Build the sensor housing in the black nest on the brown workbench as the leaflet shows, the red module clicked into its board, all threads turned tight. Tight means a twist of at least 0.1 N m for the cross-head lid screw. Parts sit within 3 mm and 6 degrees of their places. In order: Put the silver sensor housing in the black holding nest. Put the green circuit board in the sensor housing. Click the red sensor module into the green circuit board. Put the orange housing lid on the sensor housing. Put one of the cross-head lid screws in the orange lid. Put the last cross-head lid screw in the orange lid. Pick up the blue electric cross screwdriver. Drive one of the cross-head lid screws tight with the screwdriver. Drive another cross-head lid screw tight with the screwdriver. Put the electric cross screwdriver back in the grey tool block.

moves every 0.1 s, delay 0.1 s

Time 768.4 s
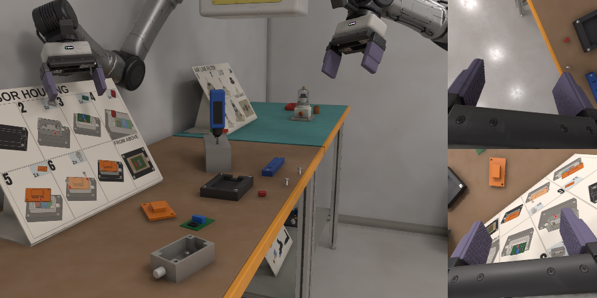C513 R424523479532587463420504440094e428515569 L565512474467586462445515582094e649489533

hold
R500498500 L500498500
R500492500e500492500 L500492500e500492500
R500485500e500484500 L500484500e500484500
R500478499e500479500 L500478499e500479500
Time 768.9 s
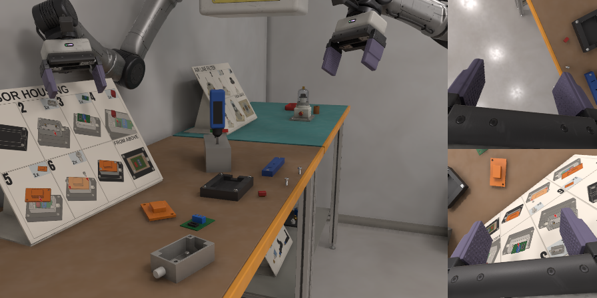C513 R424521479532587463420504440094e428514569 L565509474467586462445515582094e649488533

R500474500e499478498 L500474500e500477498
R500474500e499478498 L500474500e500477498
R500478500e500479500 L500478500e500479499
R500481500e500480500 L500481500e500480500
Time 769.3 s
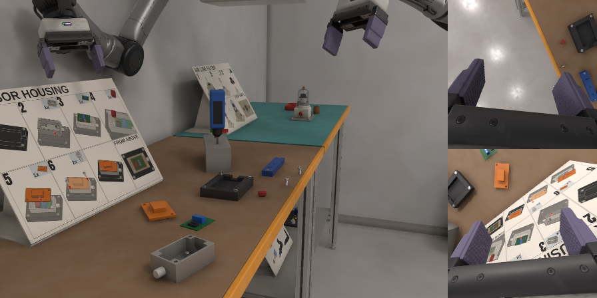C513 R424510479532587463420504440094e427505568 L565498474467586462445515582094e650478532

R500481500e500480500 L500482500e500480501
R500480500e500480500 L500480500e500480500
R500480500e500480500 L500480500e500480500
R500481500e500480500 L500480500e500480500
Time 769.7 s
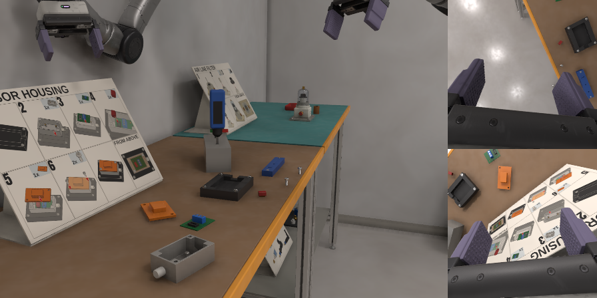C513 R424501479532587463420504440094e427496568 L565490474467586462445515582094e650469532

R500481500e500480501 L500481500e500480501
R500485500e501481502 L500485500e499482503
R500492500e501487502 L500492500e499488503
hold
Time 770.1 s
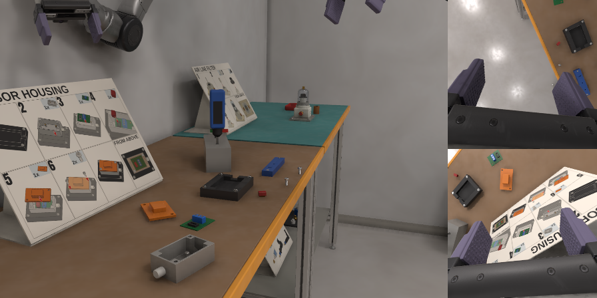C513 R424494479532587463420504440094e428487569 L565483474467586462445515582094e649461533

hold
hold
hold
R501499501 L500500501
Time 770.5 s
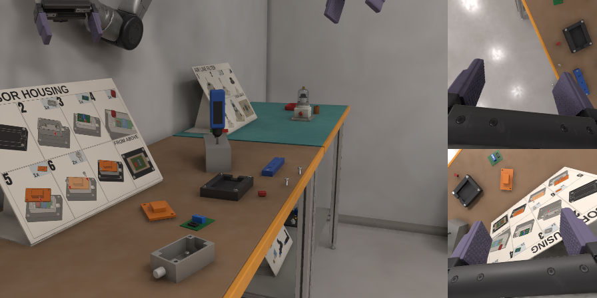C513 R424494479532587463420504440094e428486569 L565483474467586462445515582094e649460533

R507500506500499500500 L498505507
R515502512499497500500 L495511515500500501500
R525504519499495499500 L493519525500500502500
R533505525499493499500 L492524531501500502500
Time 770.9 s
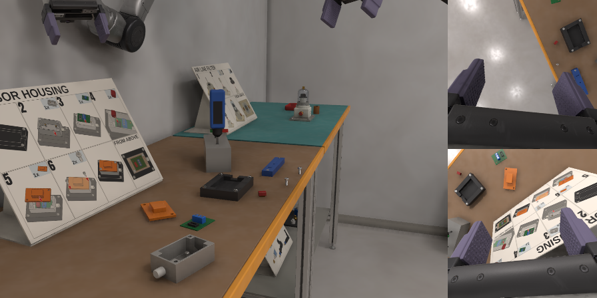C513 R428494483533587463422503437094e429488571 L564486479466586462445515582094e649461535

R538507529498492499500 L490528536501500503500
R541507531498492499500 L489531539501500503500
R543507533498491498500 L488532541500500503500
R543507532498491498500 L488530540500500503500
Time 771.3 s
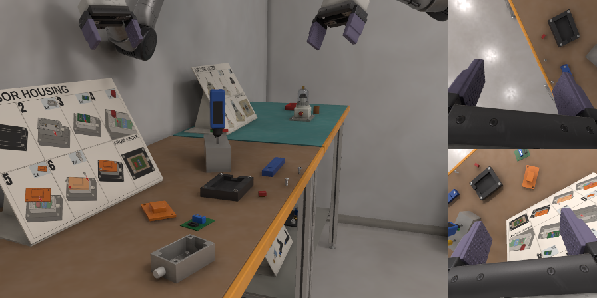C513 R445497495539585465430502429094e436494582 L560499495462585463445512582094e649467549

R542507532499492499500 L489529538501500503500
R542506532499492499500 L491526533501500503500
R542506532499491498500e514506529 L492521527e483515547
R542507532498491498500e513505529 L493518523500500502500e467522564
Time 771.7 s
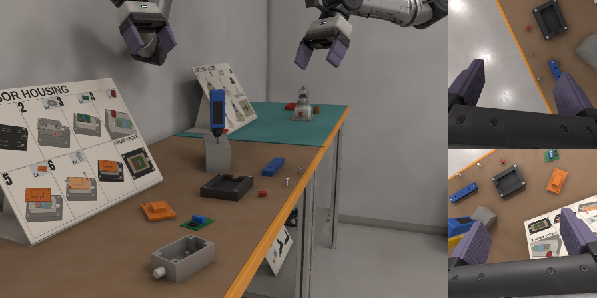C513 R464500509544584468440502420094e444499595 L555511510459583463444509583094e646472565

R541507533498491498500 L492519525e452522578
R542507533499491498500 L493521528501500502500e444514580
R542507532499491498500 L491525533501500502500e441503578
R542506532499492498500 L489529537500500502500e446492570
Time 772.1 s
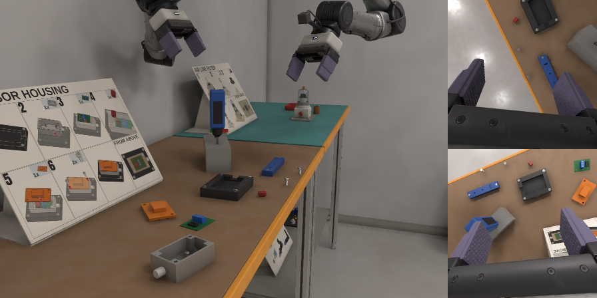C513 R482503523550582473451501413094e450501607 L552519521456582464444506583094e628480597

R542506533499492498500 L489532540500499503500e458485556
R542507532499491498500 L489532540500499503500e472481542
R539507530499492498500 L489531540501500503500e480481532
R535505527499493498500 L488530540501500503500e477482529
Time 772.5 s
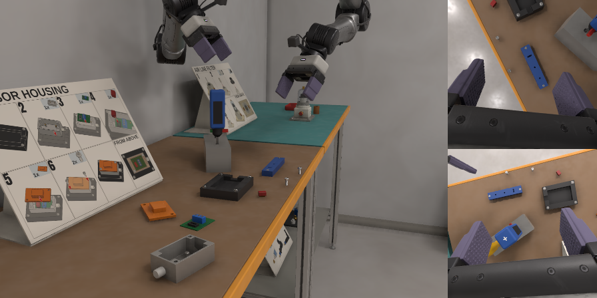C513 R501506537556580478462501407094e457501619 L547533538453581464443504582094e610475622

R528504521499494499500 L489529537501500503500e470484528
R519503515499496499500 L490526534500500502500e470486523
R510501508 L492520526500499502500e482490514
L495514519e490495508
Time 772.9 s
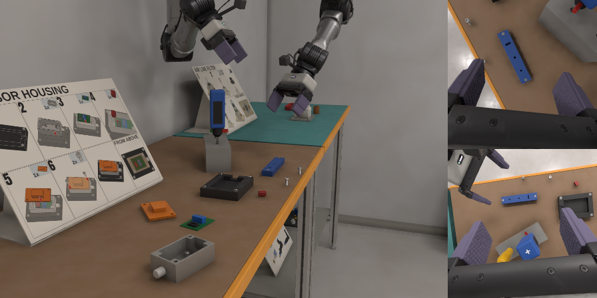C513 R511508545558579481469500405094e462499627 L543545554450579464443501582094e598468633

L498507509e495498504
L499502503e498499501
L500500500e499500500
Le500501499
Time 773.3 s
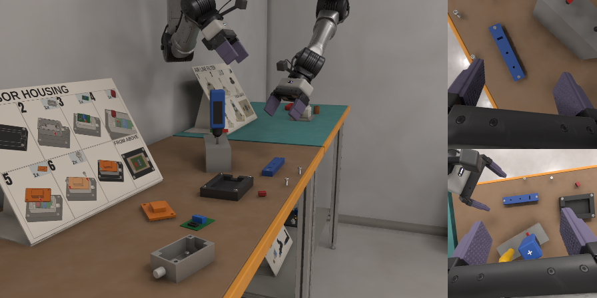C513 R512508545559579481469500405094e462499628 L542548558450579464442500582094e595466635

hold
hold
B500500499
B501500496
B502500492
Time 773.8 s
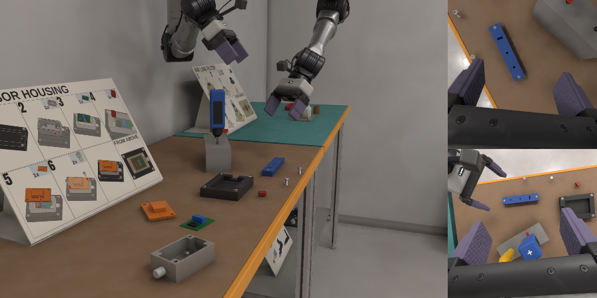C513 R512508545559579480469500405094e462499628 L542548557450579465443500582094e596466635

B503500487
B504500482
B505500478
B506500474
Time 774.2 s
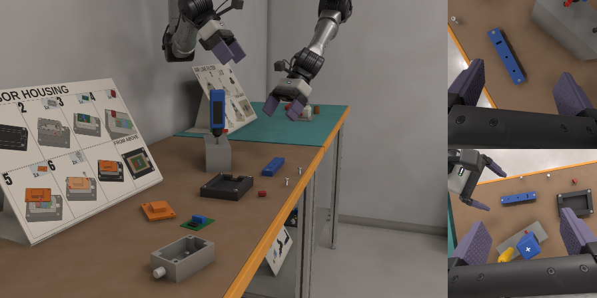C513 R509508545558579478465500406094e463499629 L540548555448579467446500584094e597466631

B508500469
B509501465
B511501461
B513501458
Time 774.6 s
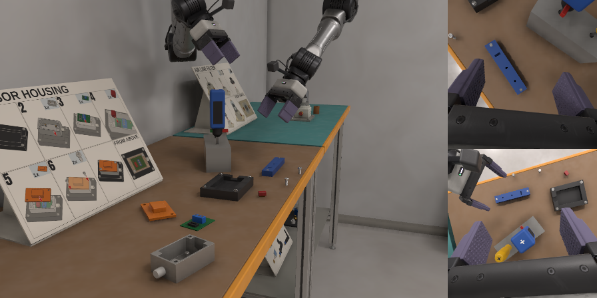C513 R503508543555579472456500410094e466499631 L535548551445579472455500589094e599466622

B516503454
B518504450
B520504445
B522505442
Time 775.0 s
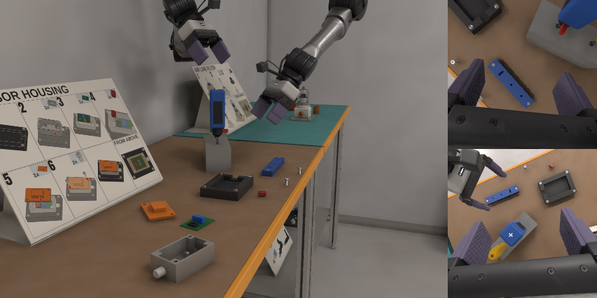C513 R494508540551579465443500418094e470499633 L527548543442579480468500595094e600466605

B525508439
B528510436
B530512433
B532516430
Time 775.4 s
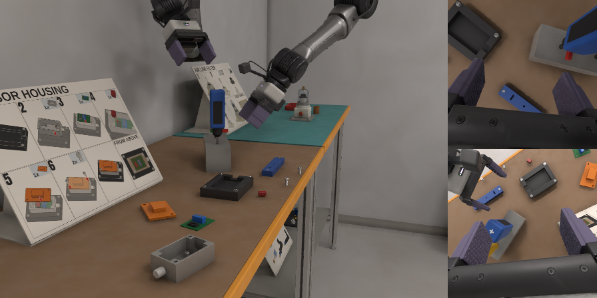C513 R483508535543579456429500430094e476499631 L515548531439579491486500599094e599466580

B534519427
B536522425
B538525423
B539529421
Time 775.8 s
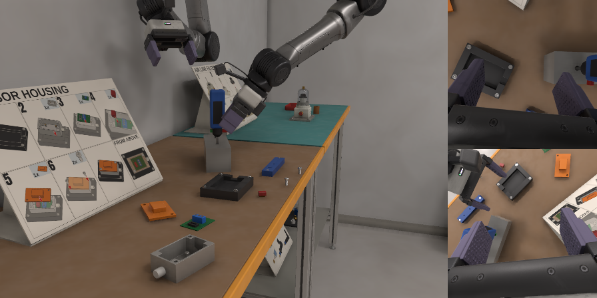C513 R469508527532579447415500447094e484499623 L501548517439579505509500600094e593466546

B538534419
B538538418
B537542416
B536546415
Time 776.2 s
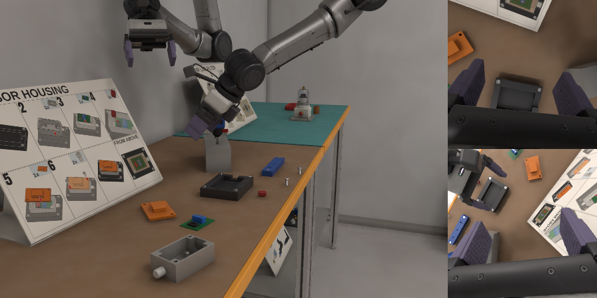C513 R456508517519579441405500470094e493499608 L484548499442579520533500594094e580466506

B534549414
B531552413
B528555413
B525558412
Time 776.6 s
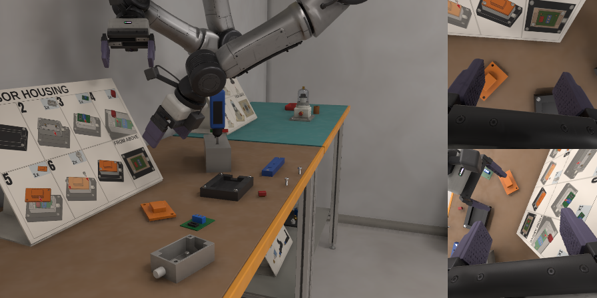C513 R444508505503579438400500495094e502499584 L466548481449579534556500583094e560466464

B521559412
B516559413
B512559414
B509559414
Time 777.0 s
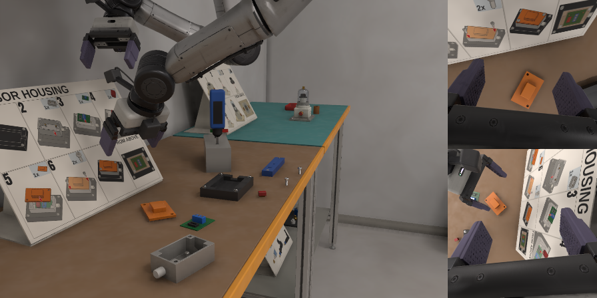C513 R435508493486579440402500522094e511499554 L450548464460579546576500565094e536466423

B504558415
B500556416
B497554417
B494551419
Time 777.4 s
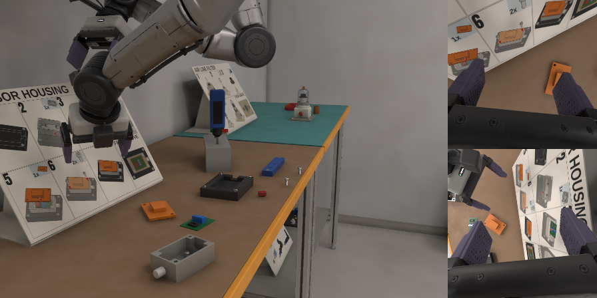C513 R430508482472579445411500546094e519499521 L437548449473579555590500544094e509466388

B491548421
B489544423
B488540425
B487536427
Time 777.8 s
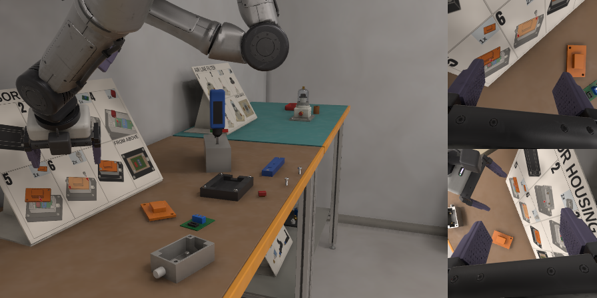C513 R429508472459579453425500566094e524499489 L428548439487579560598500521094e482466362

B485532430
B485529433
B486526436
B486522439
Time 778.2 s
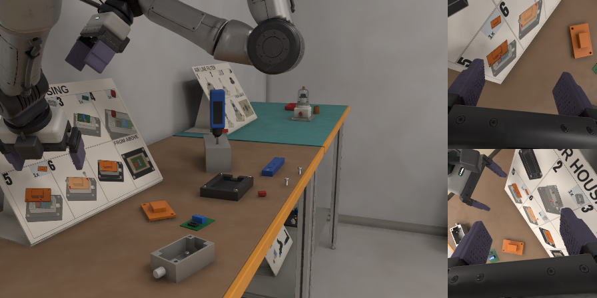C513 R431508465451579463440500580094e527499462 L424548433500579561600500500094e459466347

B486518442
B487516446
B488514450
B489511453
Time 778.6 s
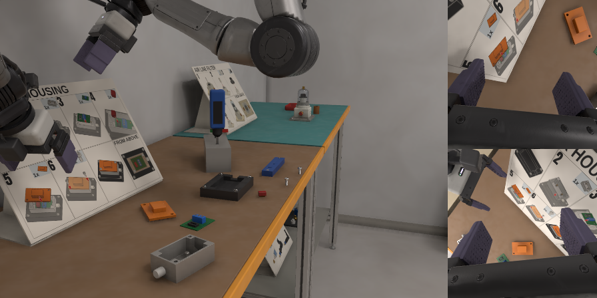C513 R435508461445579472454500589094e528499440 L422548431510579561599500483094e441466339

B491509457
B492508461
B493506465
B494505469
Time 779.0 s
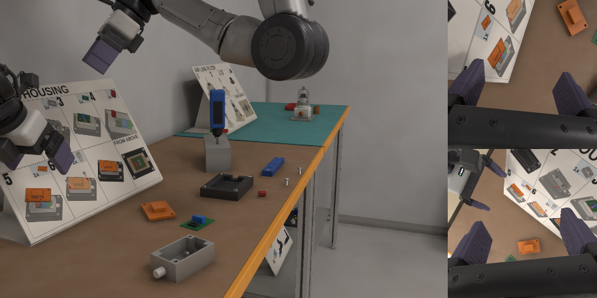C513 R438508459442579479466500594094e528499426 L422548431518579559596500471094e429466336

B495504474
B496503478
B497502483
B498501487
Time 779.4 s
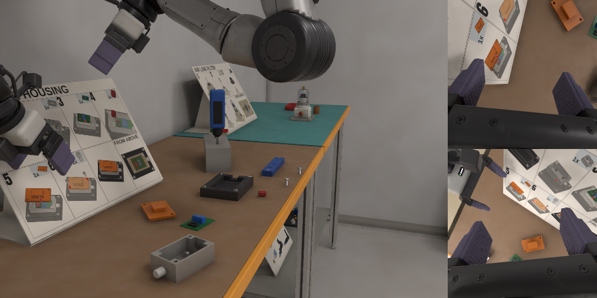C513 R441508458440579484473500596094e528499417 L422548431522579557593500464094e421466336

B498501491
hold
hold
hold
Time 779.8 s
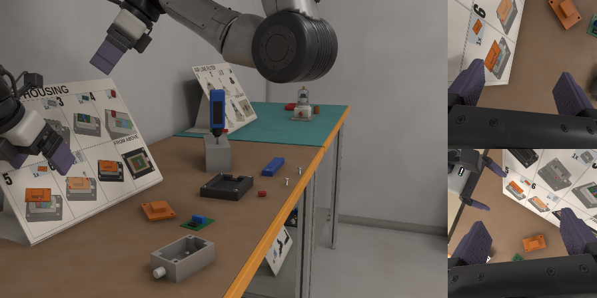C513 R442508457440579485475500597094e528499414 L423548431523579557592500462094e419466336

hold
hold
R503505495500498500482
R508511490500496500500
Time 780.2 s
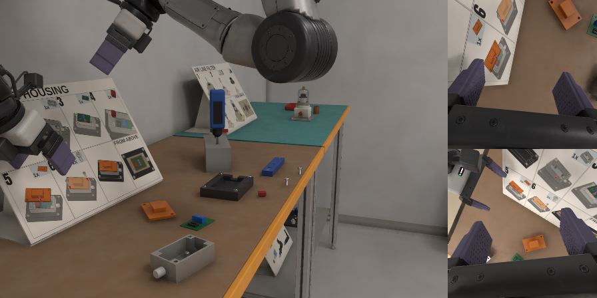C513 R442508457440579485475500597094e528499414 L423548431523579557592500462094e419466336

R513517483500495500500
R517523478500493500500
R521529472500491500500
R524532469500489500500
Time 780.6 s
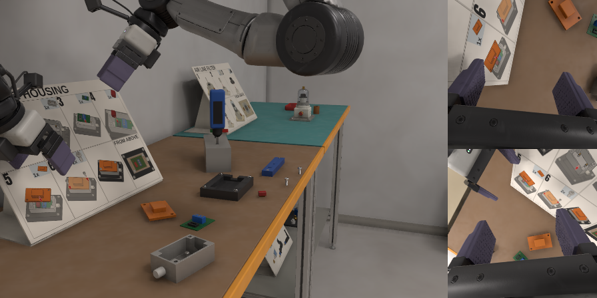C513 R448516449442579479466500594079e536496410 L423548431523579557592500462094e419466336

R525534468500488500500
R525534468500489500500
R525534467500489500500
R525533467500489500500
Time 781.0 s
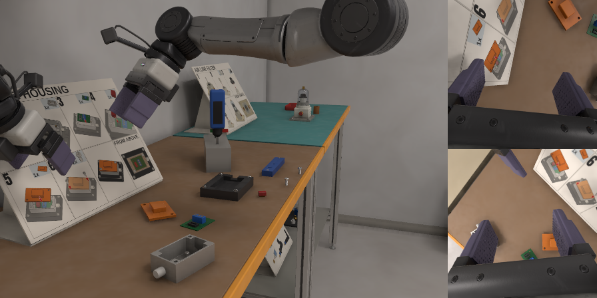C513 R459531435446579470451499587076e550489405 L423548431523579557592500462094e419466336

R525533469500489499500
R525534468500489499500
R525534468500489500500
R525533468500488500500e513493504
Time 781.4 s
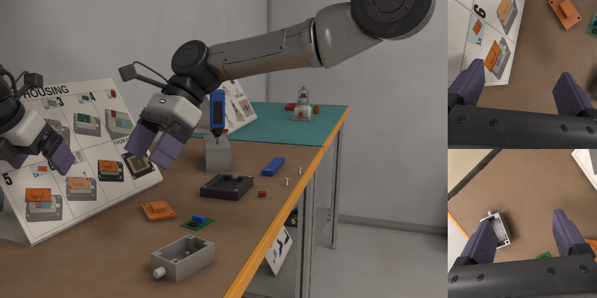C513 R469546421452579461437500578076e559484403 L423548431523579557592500462094e419466336

R524533469500489500500e510495505
R523532471500490500500
R519529476500491500500
R514525483500494499500
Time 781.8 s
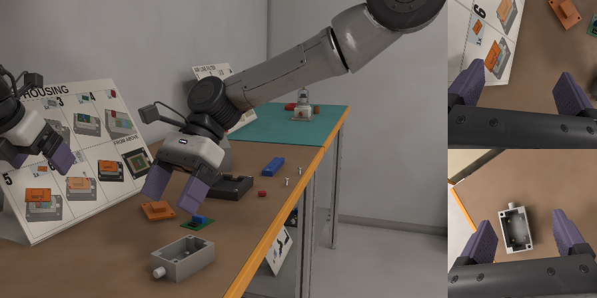C513 R479560407459579454425499566076e564481404 L423548431523579557592500462094e419466336

R507521491500497499500
R503515496
R500508499500499500500
hold
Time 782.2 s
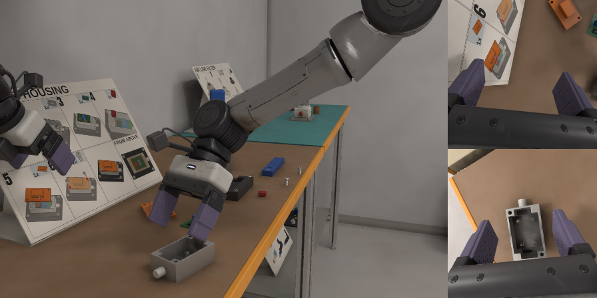C513 R482568404461579453422500563076e562483405 L423548431523579557592500462094e419466336

hold
hold
R501507501
R501514500
R500517500
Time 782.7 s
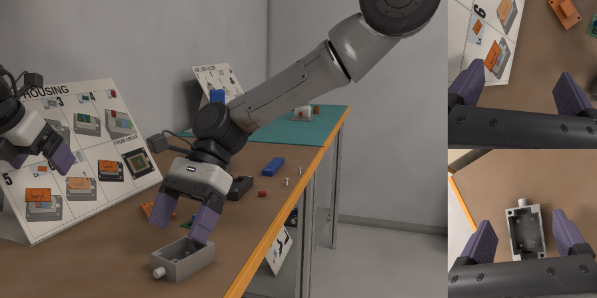C513 R482569404462579452422500563076e562483405 L423548431523579557592500462094e419466336

R500517500
R500514500
R500510500
R500505501
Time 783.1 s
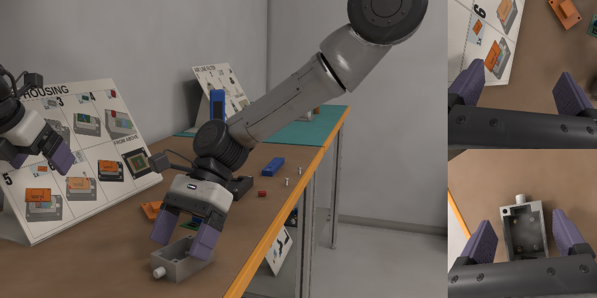C513 R482576404462579452422500563076e558486406 L423548431523579557592500462094e419466336

R500502501
hold
R500500500500500500468
hold
hold
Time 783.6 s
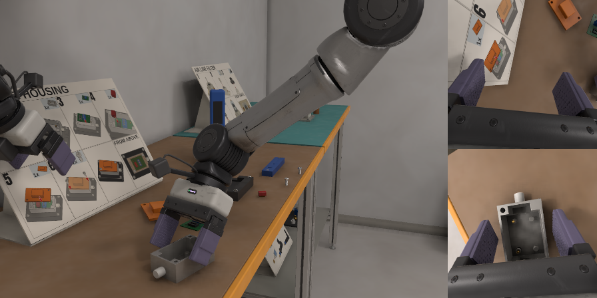C513 R482578404462579452422500563076e557486407 L423548431523579557592500462094e419466336

hold
hold
hold
hold
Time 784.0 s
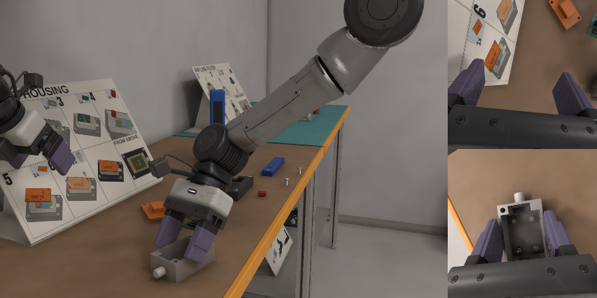C513 R482578404462579452422500562056e557486407 L423548431523579557592500462094e419466336

hold
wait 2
R500493499
R500486500500499500500
R502479505500494500500
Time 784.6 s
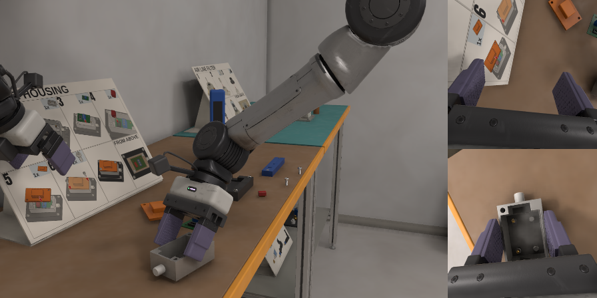C513 R482576404462579452422500562055e558486406 L423548431523579557592500462094e419466336

R504477512500488500500
R506483520499479500500
R508491524499472500500
R508496528500469500500
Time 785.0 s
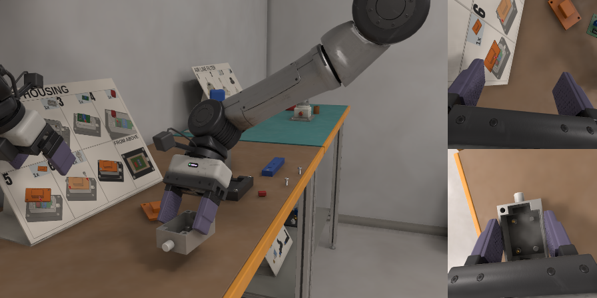C513 R484568410474579444409500542055e561485412 L423548431523579557592500462094e419466336

R509498529500468500500
R510499529499468500500
R509499530499468500500
R509499530500468500500
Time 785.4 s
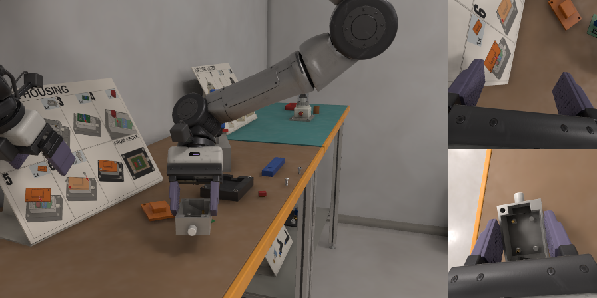C513 R489567422502579438400500496055e557490429 L423548431523579557592500462094e419466336

R509499531500468500500
R510499531500468500500
R509499532500468500500
R508498532500468500500
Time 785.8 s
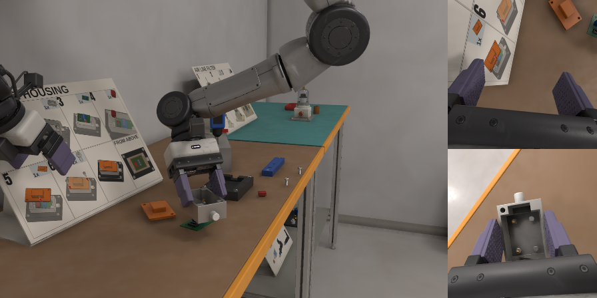C513 R493567435531579447413500450055e551493444 L423548431523579557592500462094e419466336

R508498533500468500500
R509499533500468499500
R508499532500469500500e490495529
R507499533500469500500e491493529
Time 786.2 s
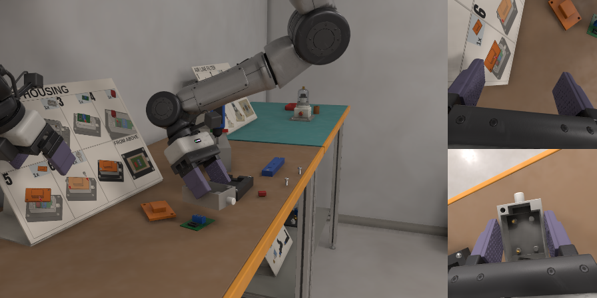C513 R497567449552579467447500415055e545492457 L423548431523579557592500462094e419466336

R507499534501468500500
R506498533501468500500
R506498532500469500500
R506499533500469500500
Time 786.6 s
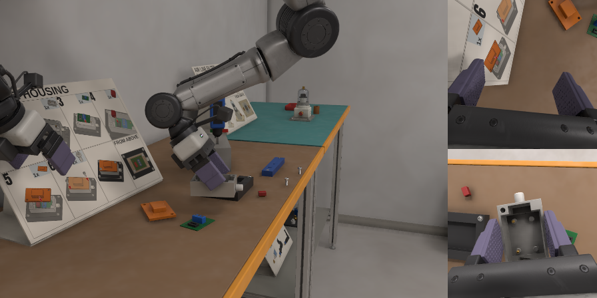C513 R500566464561579495492500400055e542489468 L423548431523579557592500462094e419466336

R505499534500468500500
R505498533500468500500
R505498533500469500500
R504499533500468500500e504484522
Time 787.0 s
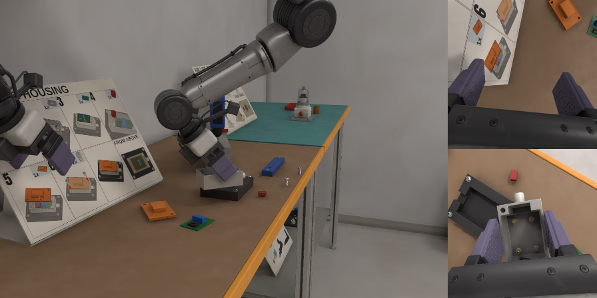C513 R502566478557579524539500408055e543484477 L423548431523579557592500462094e419466336

R503499532500468500500e505483522
R503498531500470500500e507482519
R503499529500472500500e508483516
R502501526500474500500e507485514
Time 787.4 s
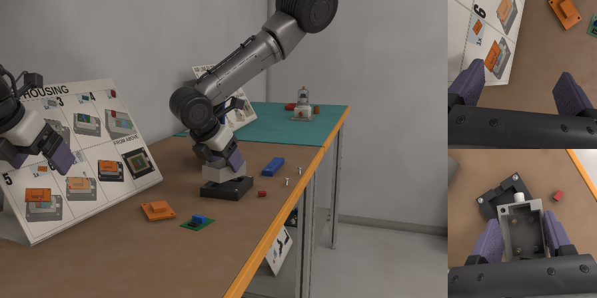C513 R504565492540579547577500436055e545477486 L423548431523579557592500462094e419466336

R502503522500478500500e506487511
R501507516500483501500e502492507
R500511511500489500500
R500512505500494500500
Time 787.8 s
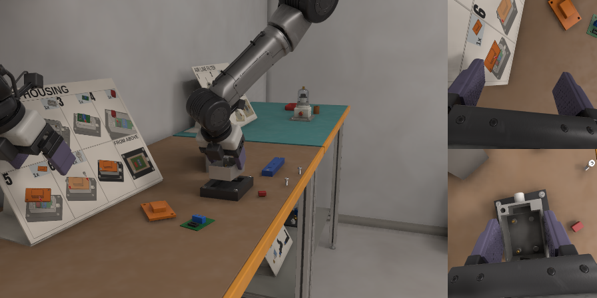C513 R505568501524579557592500462055e547472491 L423548431523579557592500462094e419466336

R500510501
R500506499
hold
hold
